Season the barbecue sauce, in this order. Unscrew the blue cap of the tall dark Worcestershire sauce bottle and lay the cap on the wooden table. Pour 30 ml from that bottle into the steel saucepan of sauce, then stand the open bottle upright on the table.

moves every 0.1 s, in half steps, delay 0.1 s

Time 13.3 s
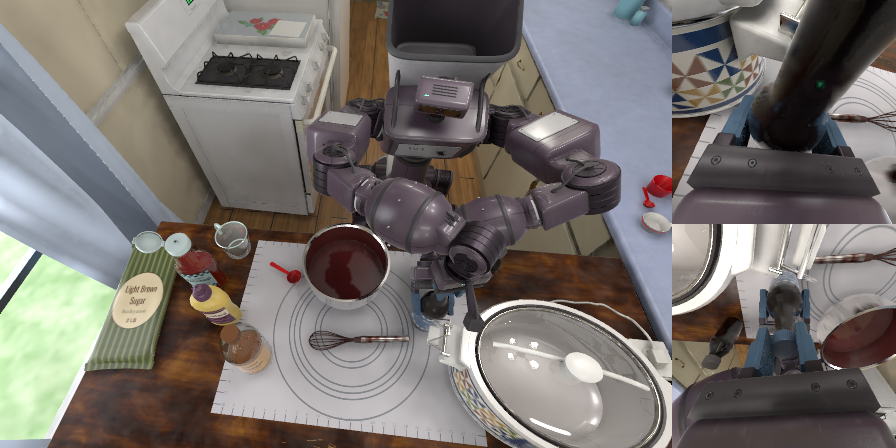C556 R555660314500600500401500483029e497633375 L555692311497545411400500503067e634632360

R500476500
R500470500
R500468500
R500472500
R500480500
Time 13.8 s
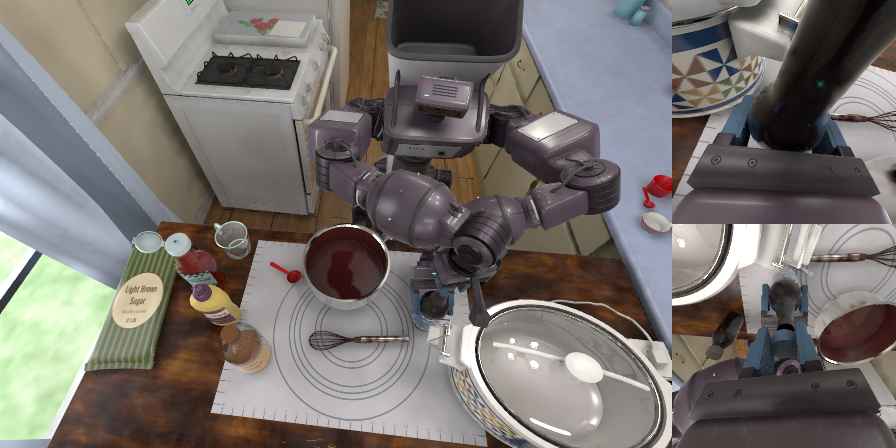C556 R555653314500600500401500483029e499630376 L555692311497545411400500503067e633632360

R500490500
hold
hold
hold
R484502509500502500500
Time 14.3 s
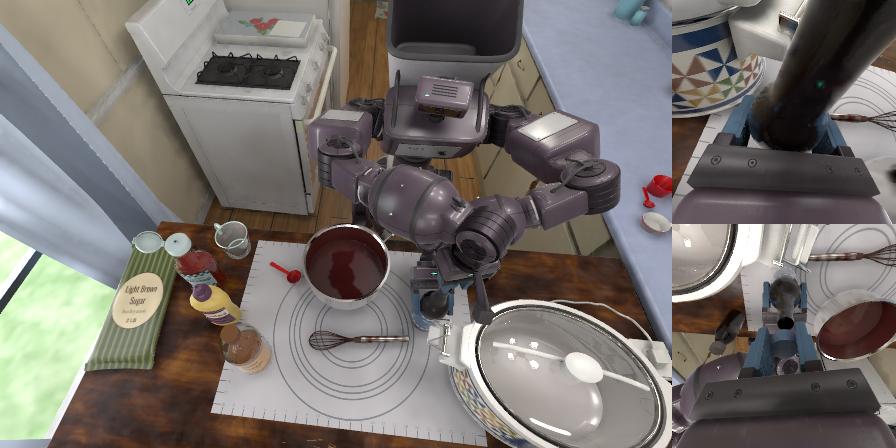C556 R555651314500600500401500483029e500628376 L555692311497545411400500503067e633632360

R464504519500506500500
R441506532500510500500e429496521
R427508541502512499500e413496530
R407508553502514499500e395500542
R391512562502518499500e382508554
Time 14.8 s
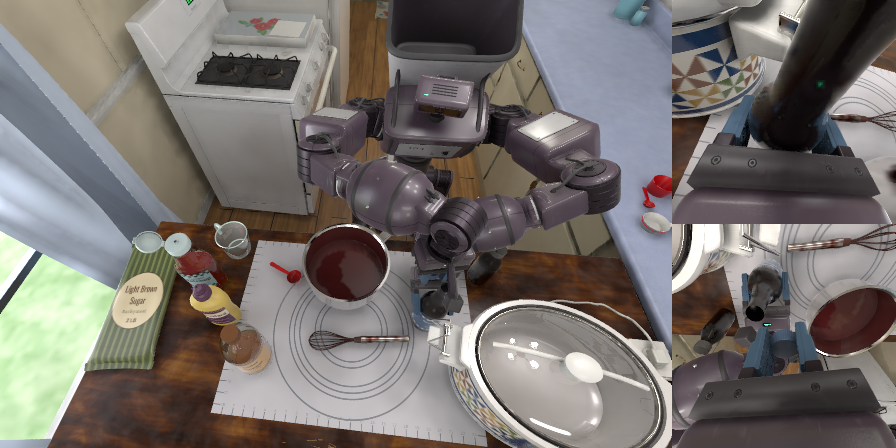C556 R544652321500600499401500489029e485628381 L555692311497545411400500503067e633632360

R382512566500520500500e382508566
R383512568500520500500e389508575
R385512568502518499500e397512581
R382512566502518499500e406516584
R382510566502520499500e415512592
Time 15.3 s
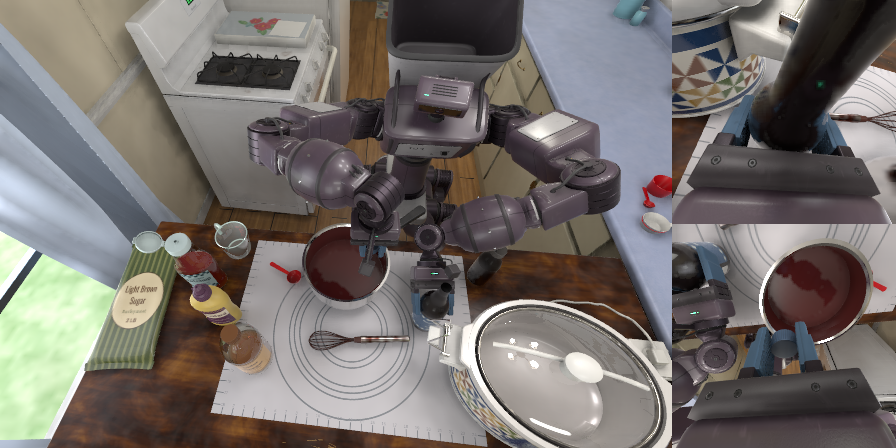C556 R513656339500600499400500507029e455630399 L555692311497545411400500503067e633632360

R383512568502520499500e423512598
R382512566502520499500
R382512566501520502500
R383512568501518502500
R385512568500518500500
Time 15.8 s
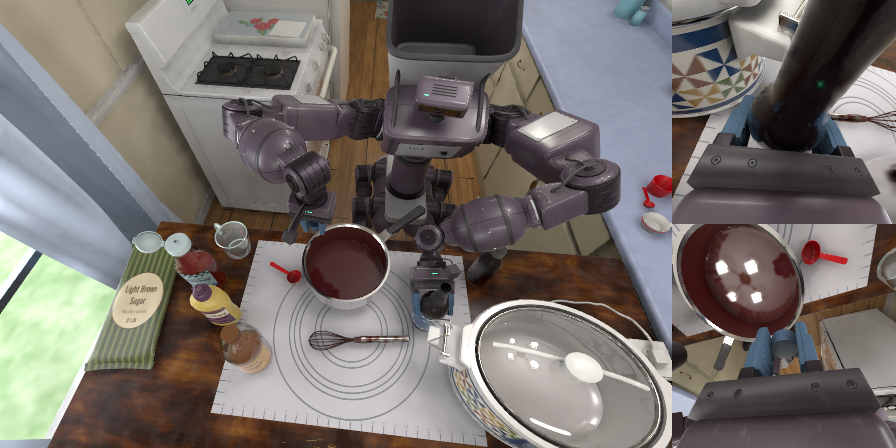C556 R481659357500600499403500525029e434635426 L555692311497545411400500503067e633632360

R382512566502520499500
R381512563502520499500
R379512557501520502500
R376514552501520502500
R373514544500518500500
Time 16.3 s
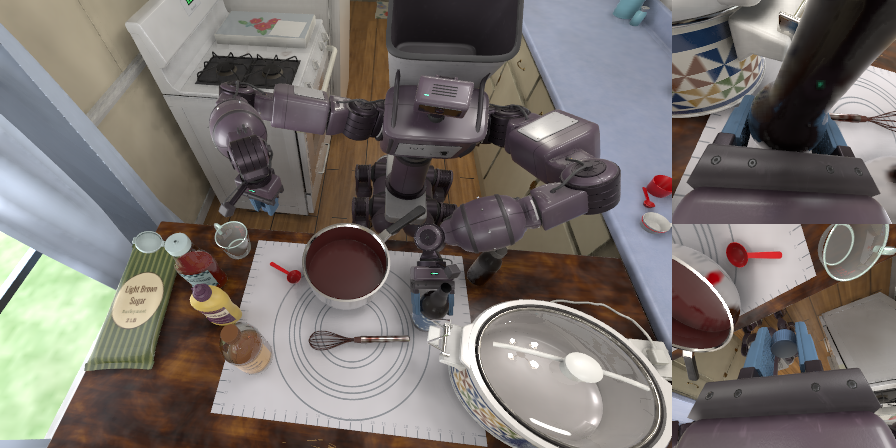C556 R449662374500600500409500542029e426639454 L555692311497545411400500503067e633632360

R371516536500518500500e496512551
R371516528501520502500
R370516520501520502500
R369518516501518502500
R369522514499516502500
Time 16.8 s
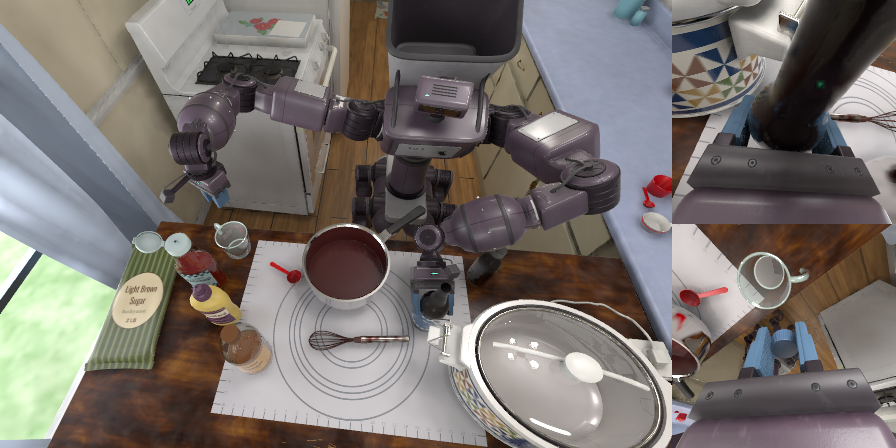C556 R414667384501600500418500558029e425642466 L555692311497545411400500503067e633632360

R370532513499510502500
R382546510
R418564506
R457574502501500502500
R485566498
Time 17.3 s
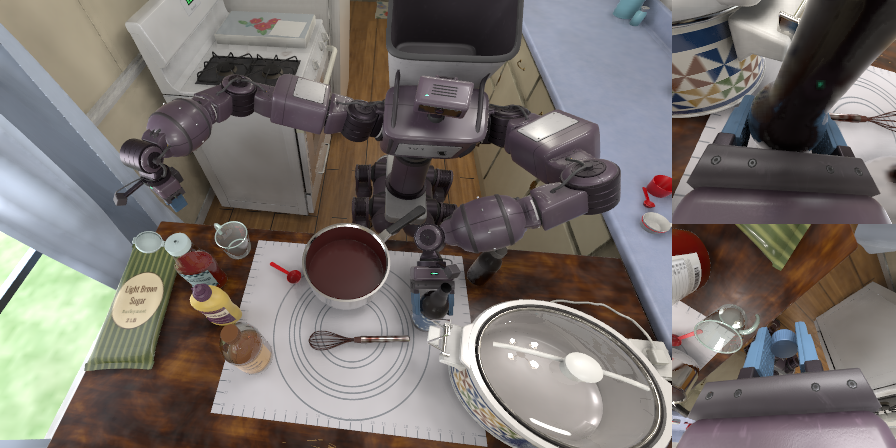C556 R383677388500600500423500564029e425642462 L555692311497545411400500503067e633632360

R499550496
R502526499
R500508500
hold
hold
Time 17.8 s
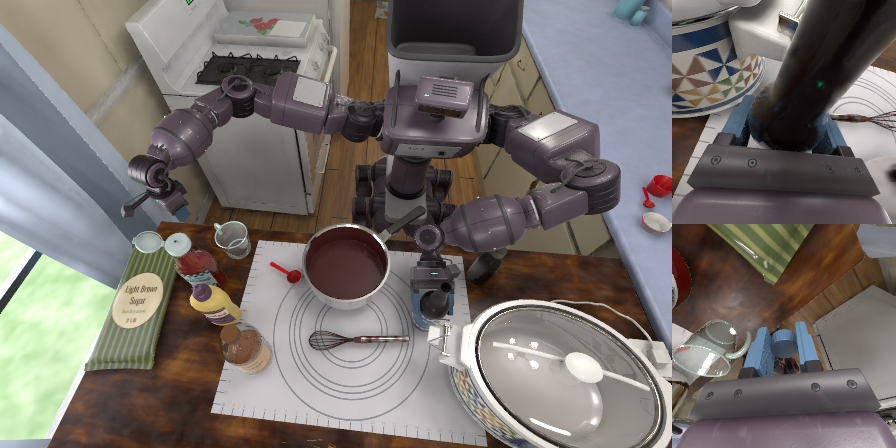C556 R381688388500600500423500564029e425642462 L555692311497545411400500503067e633632360

R500514500
R500530500
R499546502
R499558502
R499564502
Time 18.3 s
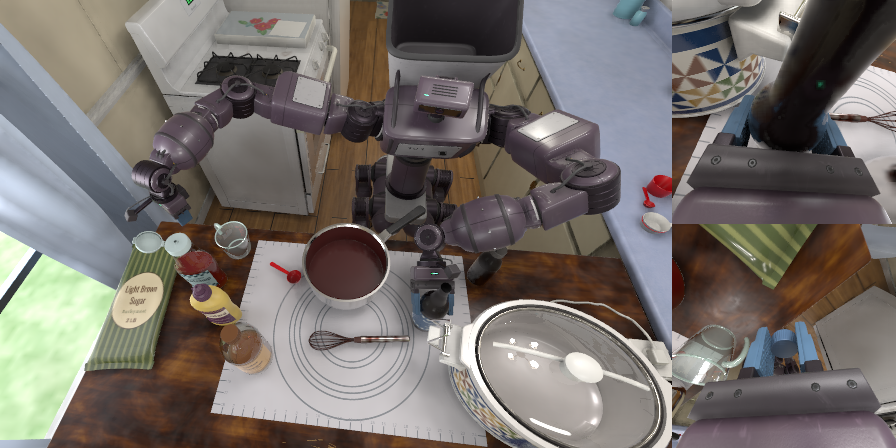C556 R381694388500600500423500564029e425643462 L555692311497545411400500503067e633632360

R499562502
R497550505
R499536502
R500528500
R500524500
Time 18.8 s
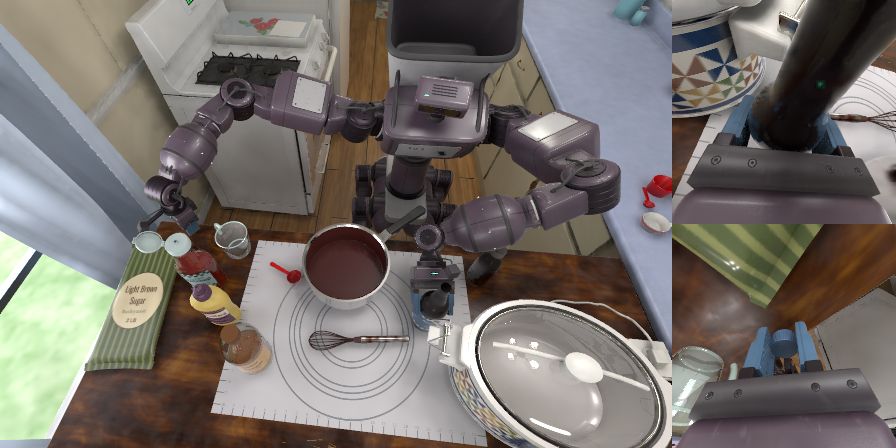C556 R380709389500600500423500564029e424644461 L555692311497545411400500503067e633632360

R500524500
R500522500
R500518500
R500512500500500500526
R500506500
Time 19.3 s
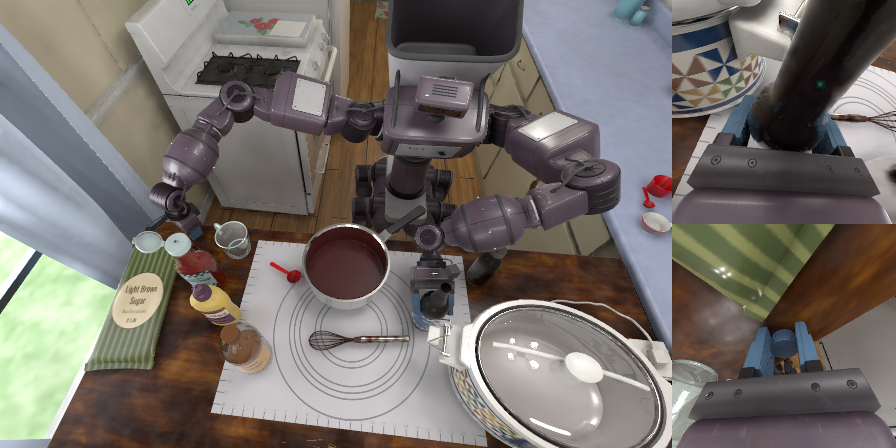C556 R380715388500600500423500564029e424645459 L555692311497545411400500503067e633632360

R500504500
hold
hold
hold
hold
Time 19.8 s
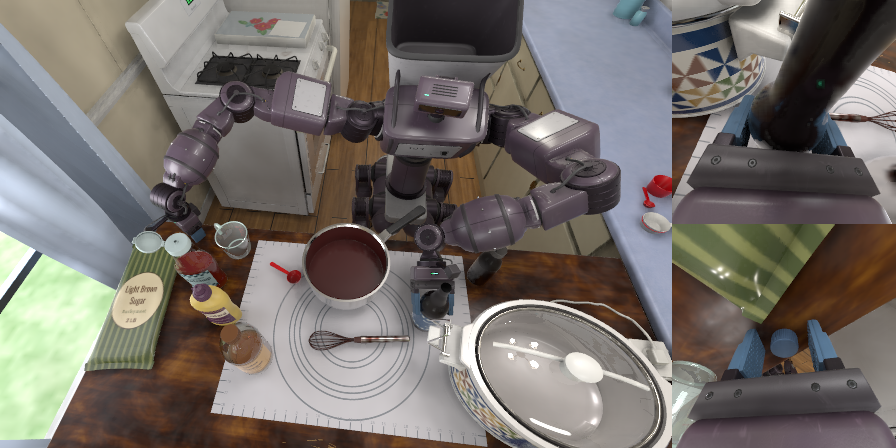C556 R381715389500600500423500564055e424645459 L555692311497545411400500503067e633632360

hold
hold
hold
L500490500
R500500500 L500476500
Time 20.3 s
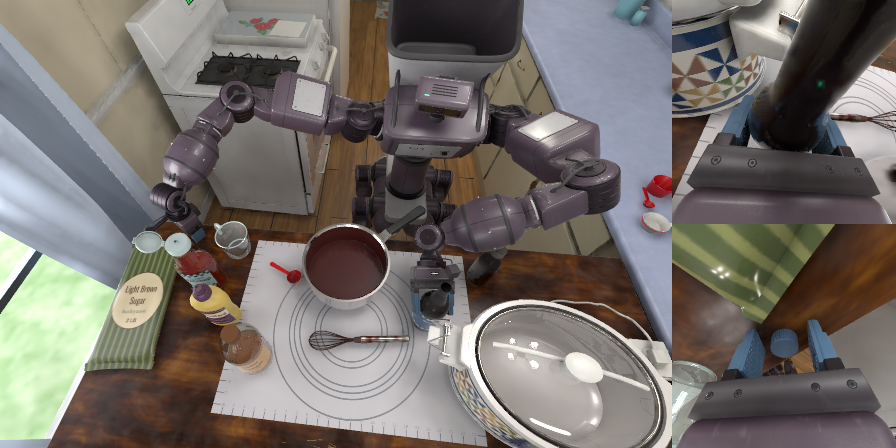C556 R381715389500600500423500564055e424645459 L555692311497545411400500503067e633632360

R500486500 L498460501
R500466500 L498450501
R500442500 L499434502500506500500
R500424500 L497428503499514498500
R502402499 L491434505497524490500
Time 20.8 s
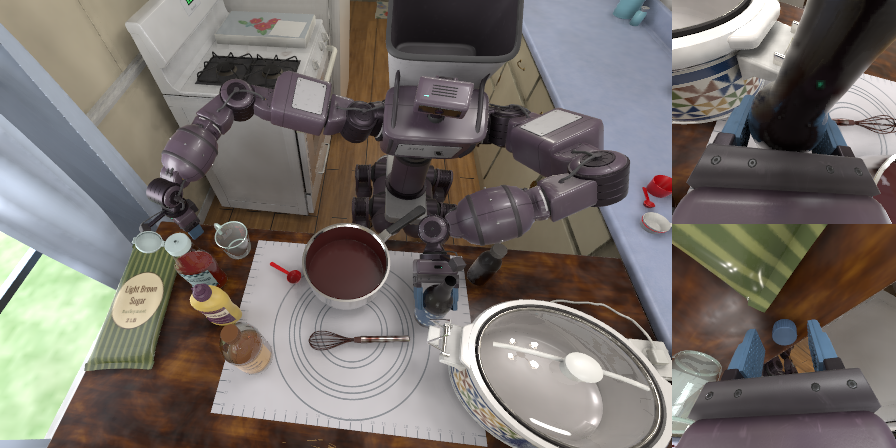C556 R381708388500600500423500564055e424644461 L555681311496545411400500505067e636627362

R506388500500500500539 L483450507496532480500
R526388496 L478464509494532473500
R548398494 L472476512491530469500e488468516
R576422490496492501500 L471486515488528466500
R600448485492484500500 L473492514485524465500
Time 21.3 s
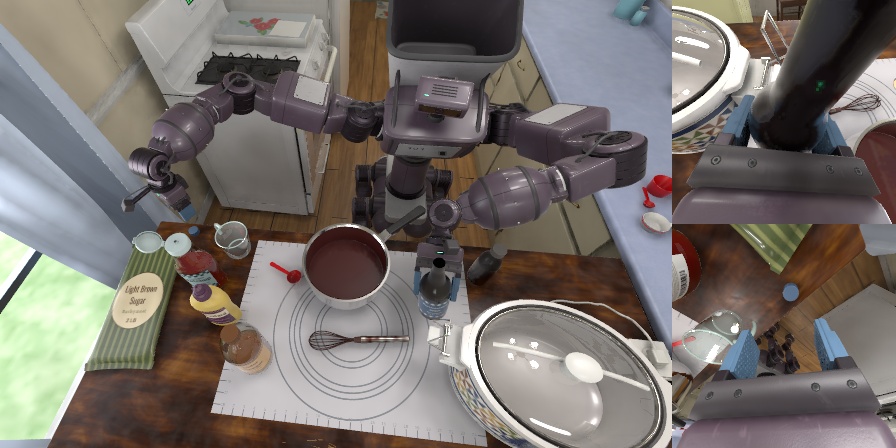C556 R386680388499600500423500564076e425641465 L550669313481544412407520530067e639618367

R615474480486476502500e503500537 L475496514485520463500
R621490479482470503500e503504537 L474500512482518461500
R621498481482468501500e503502530 L474500512480516462500
R623500480482468501500e502502522 L477500513478512463500e462494505
R625500477480468502500e502502514 L479498513478508461500e462506499
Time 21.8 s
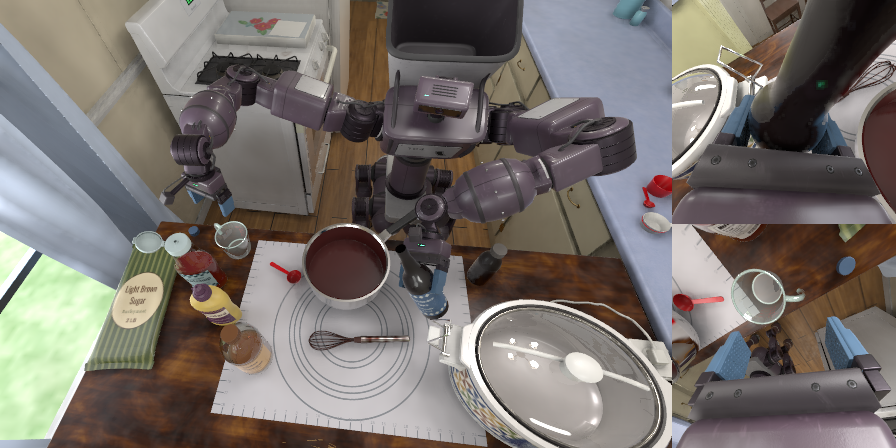C556 R416672383498599486411504545094e426640474 L543668316478538410427555541067e630612370

R623500478480466502500e500502506 L478502511476504461500
R623500480482466501500e499502496 L479500508476500461500
R624498482480466502500e498500488 L481496512476500461500
R625500479480466502500e498500478 L483498511479500465500e456502507
R627500477480466502500e496500466 L485500506481500470500e472516496
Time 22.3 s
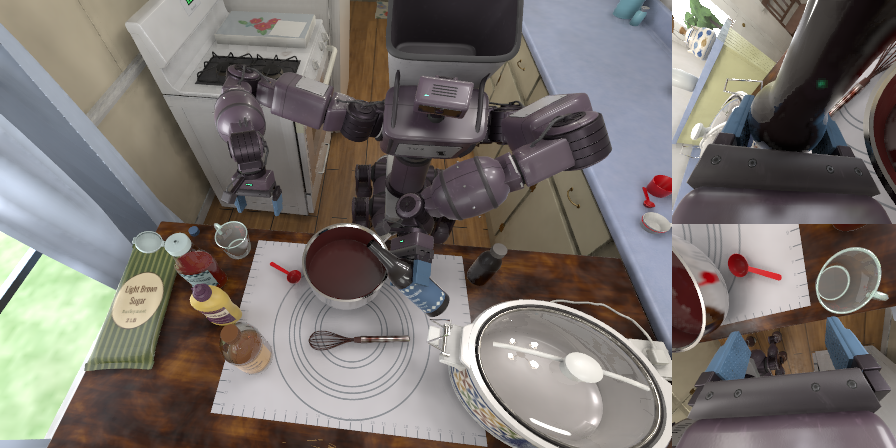C556 R449672378501595468401506515094e426640475 L537668319486524404455585528067e617611372

R627500479482466501500e495500456 L488502503484500475500e474512497
R624496482482468501500 L491496505485500479500
R614498485482470501500 L492496507489500484500
R600500485484474503500 L495500504493500490500
R583502486488478502500 L498502501496500493500
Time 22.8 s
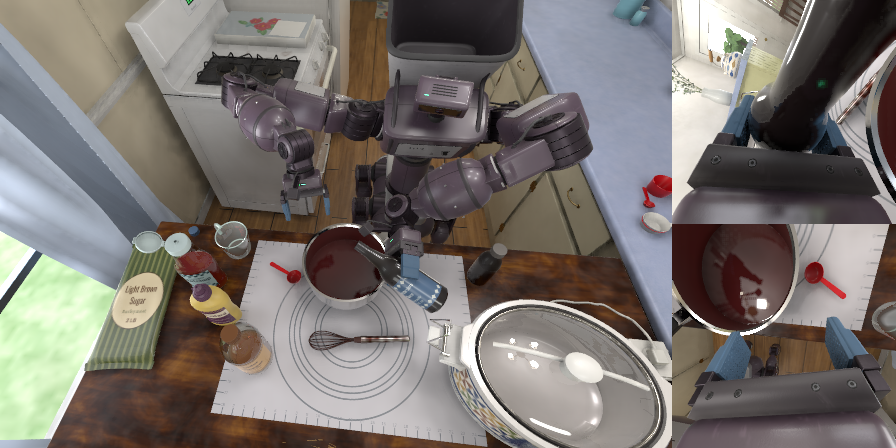C556 R481671373510588454401503484094e425640463 L534667321490512401475596515067e610612373

R570500490489482499500
R553498495492486500500
R536498495494490500500
R518502497498494499500
hold
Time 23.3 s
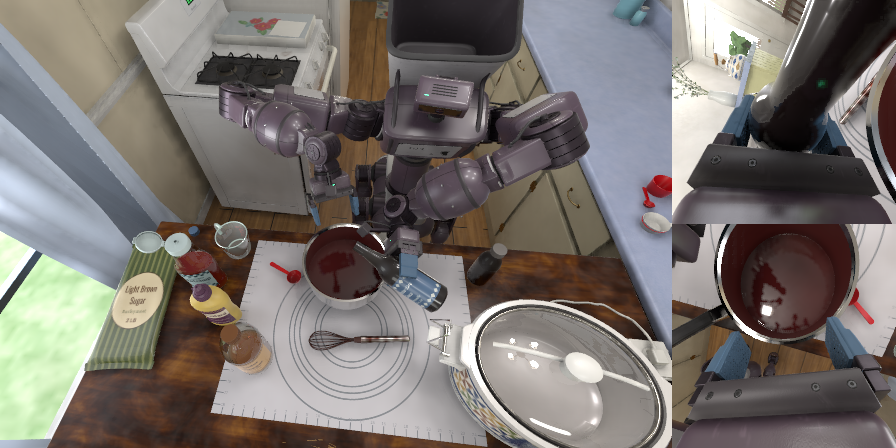C556 R498671370516584448405500470094e426639451 L534668321490511401478597513067e609612374

hold
hold
L502498499496500495500
R500500500 L503498497495500489500
L504498499491500484500
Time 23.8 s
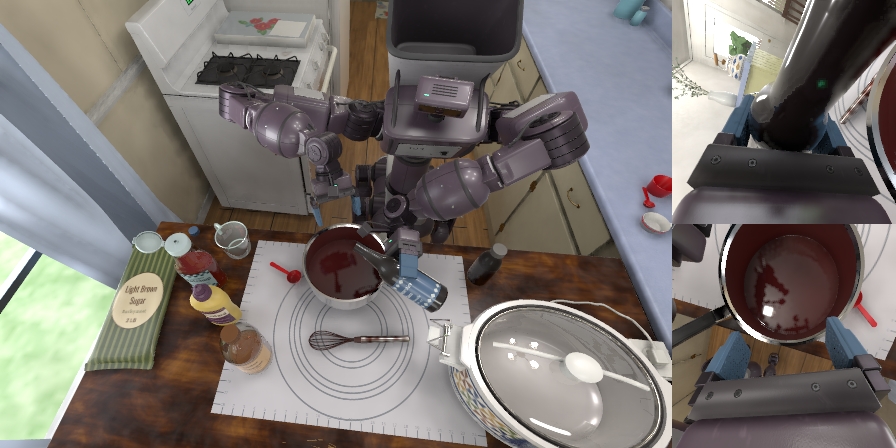C556 R498671370517584448405500469094e426639451 L534668321490510401479597512067e608612374

L504498499489498484500
L502498499490498486500e492500502
L500498500492500488500e501506496
L502498499495500489500e505512490
L502496499496500493500
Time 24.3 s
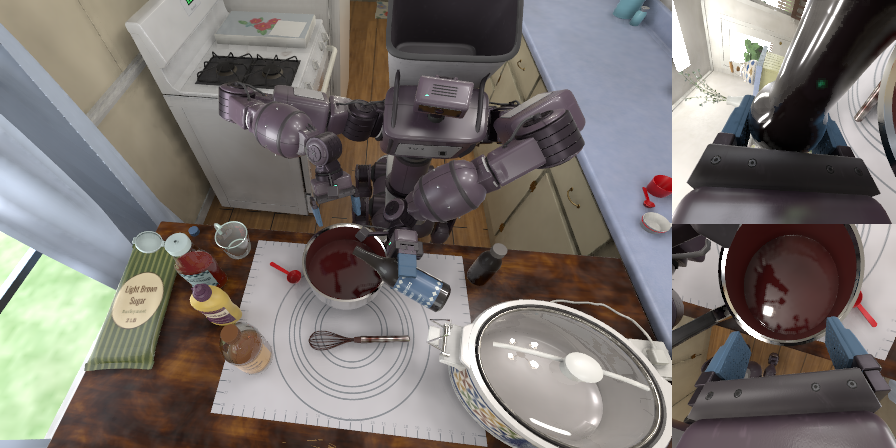C556 R498671370517584448405500469094e426639451 L535668320491504400492600505067e606612374

hold
hold
hold
hold
hold
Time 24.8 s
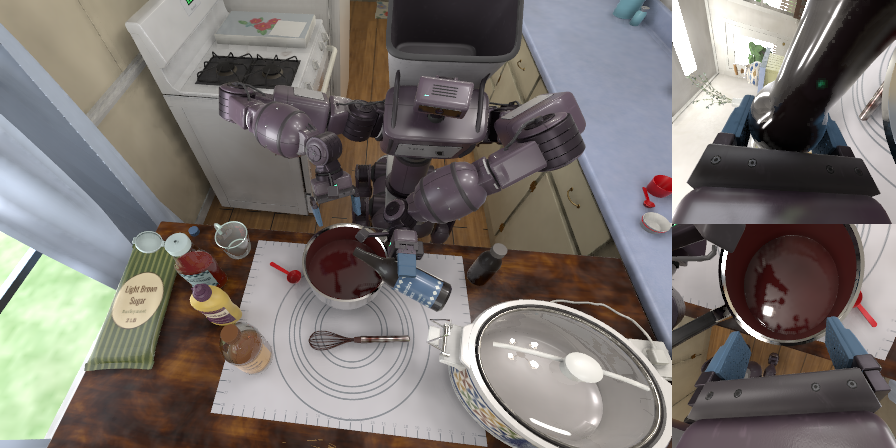C556 R498671370517584448405500469094e426640451 L535667320491502400495600503067e607613373

hold
hold
hold
hold
hold
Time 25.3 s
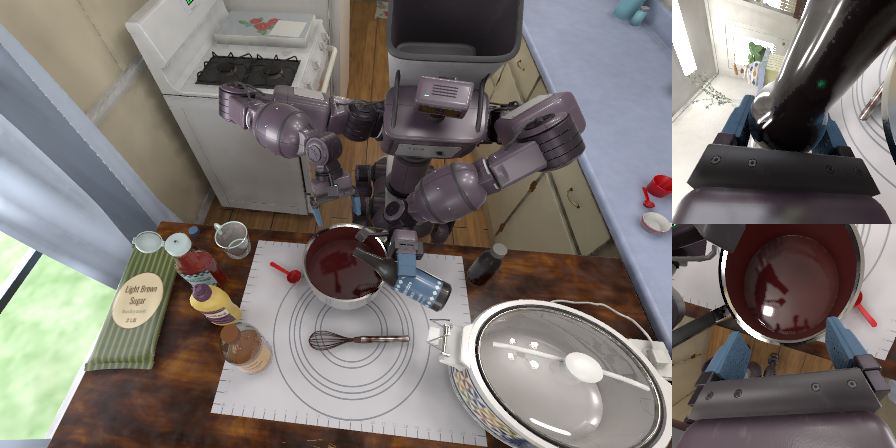C556 R498671370517584448405500469094e426640451 L535667320491502400495600503067e607613373

hold
L500498500497500497500
L500498500496500495500
L500498500496500495500
hold
